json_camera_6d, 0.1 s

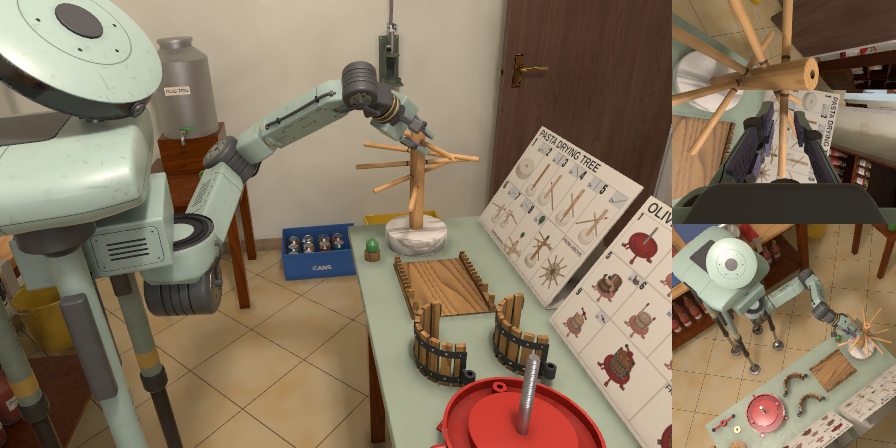R 197 -191 1133, 62 30 73, 55 -83 -12, 26. Base. Camera 648, -5 -89 -45
{"arm": {"position": [0.197, -0.191, 1.133], "rotation": [-0.567, -0.473, 0.675, 0.546, -0.829, -0.122], "gripper": 0.026}, "base": [0.000, 0.000, 0.000]}

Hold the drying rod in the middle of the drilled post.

{"arm": {"position": [0.182, -0.197, 1.120], "rotation": [-0.523, -0.508, 0.685, 0.581, -0.800, -0.150], "gripper": 0.026}, "base": [0.000, 0.000, 0.000]}
